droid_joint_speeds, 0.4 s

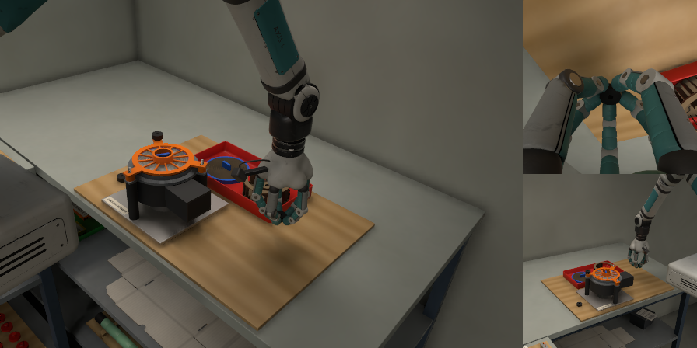R joints 13 50 98 0 32 -22, 591 -122 90, 0 0 -100, 99 15 0, 19, tips 0 -17 146, 17 -6 145, 11 15 146, -11 14 146, -17 -5 146. Torso joints 849. Base. Camera -59 -485 652, 71 46 -53, 58 -81 7

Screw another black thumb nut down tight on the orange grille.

[-0.21, -0.32, 0.19, -0.03, 0.12, -1.88, 0.97, 0.000, 0.000, 0.000, 0.000, 0.000, 0.000, 0.000, 0.000, 0.000, 0.000, 0.000, 0.000, 0.000, 0.000, 0.000, 0.000, 0.000, 0.000, 0.000]
